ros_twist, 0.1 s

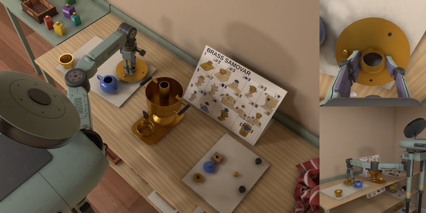R 777 372 45, 0 0 -100, 91 41 0, 57. Base. Camera 30 -544 1311, 42 40 -81, 68 -73 -1

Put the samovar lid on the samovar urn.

twist: {linear: {x: 0.000, y: 0.000, z: 0.000}, angular: {x: 0.00, y: 0.00, z: 0.00}}
gripper: {position: 0.017}
cmd_vel: {linear: {x: 0.000, y: 0.000}, angular: {z: 0.00}}
